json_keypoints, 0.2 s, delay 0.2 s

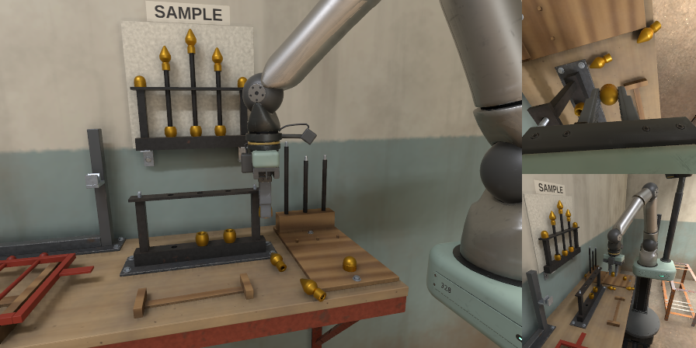R 421 -194 127, -1 0 -100, 16 99 0, 26. Base. Camera 550 364 312, -21 -96 -19, -98 21 -1
{"arm": {"points": [422.0, -194.7, 246.8, 417.5, -216.9, 126.8, 424.9, -171.7, 126.9]}, "base": [0.0, 0.0, 0.000]}

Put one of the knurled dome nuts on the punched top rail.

{"arm": {"points": [513.8, -213.9, 282.1, 513.2, -223.4, 162.0, 515.1, -203.5, 162.1]}, "base": [-0.1, 0.0, 0.000]}
